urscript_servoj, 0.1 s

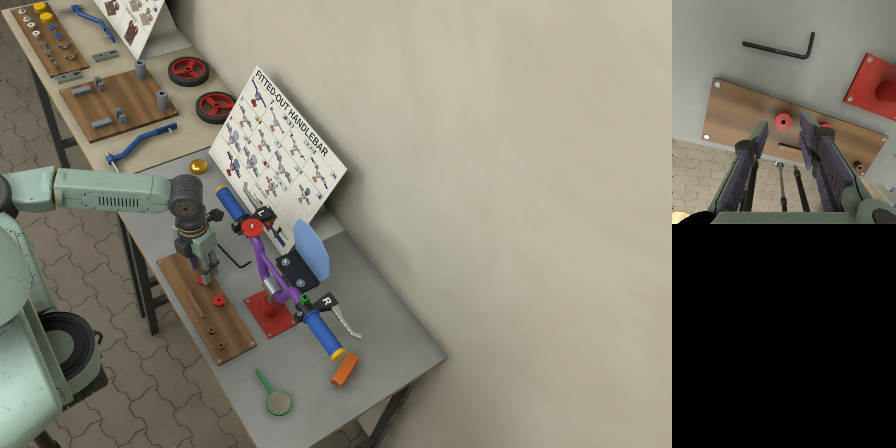R joints -96 108 84 124 69 79 -48, 571 181 63, 5 -10 -99, 34 -93 11, 40. Torso joints 599. Base. Camera 256 -554 1263, 44 45 -78, 82 -56 14
servoj([-1.6779, 1.8800, 1.4724, 2.1661, 1.1992, 1.3846, -0.8327])
rq_move(170)
set_torso([0.599])
set_base([0.000, 0.000, 0.0000])

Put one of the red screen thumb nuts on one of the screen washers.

servoj([-1.6760, 1.8747, 1.4838, 2.1696, 1.2104, 1.3774, -0.8338])
set_base([0.000, 0.000, 0.0001])
